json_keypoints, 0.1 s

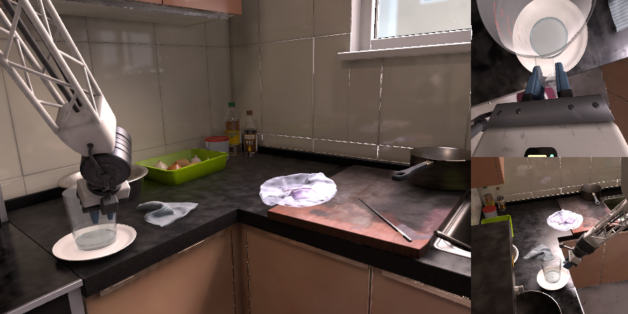R 427 336 122, 11 58 -81, 98 -19 0, 22. Camera 92 -402 413, 71 66 -23, 67 -74 -5
{"arm": {"points": [413.8, 266.8, 218.5, 406.7, 340.3, 121.6, 447.8, 332.3, 121.6]}}

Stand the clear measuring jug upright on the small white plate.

{"arm": {"points": [413.5, 266.2, 214.7, 417.4, 338.2, 118.2, 437.1, 334.3, 118.2]}}
